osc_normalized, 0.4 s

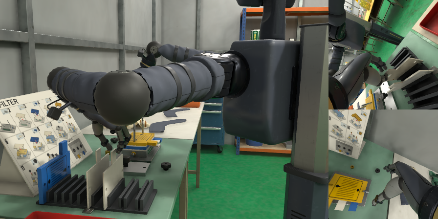R 659 86 221, -19 2 -98, 85 51 -16, 96, tips 15 -12 123, 21 106 124, 4 106 125, -13 107 122, -28 104 102. L 244 413 152, 29 -30 -91, 72 69 0, 10, tips 15 -36 123, 23 -62 125, 6 -61 124, -10 -40 65, -21 -39 59. Base. Camera -500 791 398, 79 -59 -17, -59 -80 1

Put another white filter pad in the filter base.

[0.000, 0.000, 0.000, 0.000, 0.000, 0.000, -1.00, 0.000, 0.000, 0.000, 0.000, 0.000, 0.000, 0.000, 0.000, 0.000, 0.000, 0.000, 0.000, 0.000, 0.000, 0.000, -0.005, 0.001, -0.114, -0.005, 0.014, 0.000, 0.65, 0.001, 0.011, 0.002, 0.003, -0.008, 0.003, 0.000, 0.000, 0.000, 0.000, 0.000, 0.000, 0.002, -0.001, 0.006, 0.000, 0.000, 0.000]
